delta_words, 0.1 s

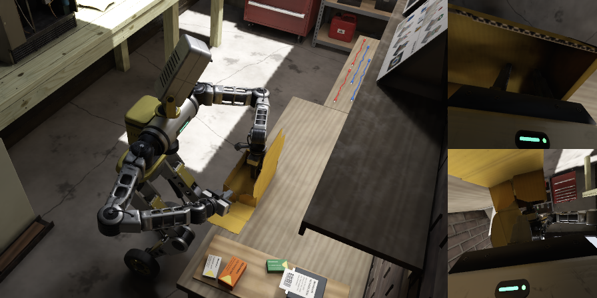R 85 1243 1035, 56 35 75, -80 0 60, 0. L 209 1332 1237, 5 100 -2, 44 0 90, 44. Base. Camera 1347, 4 70 72, 100 -5 0

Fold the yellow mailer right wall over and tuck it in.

R left 7 up 1 near 9 tipnear 1 tipleft 1 L down 9 tipaway 0 B500500500
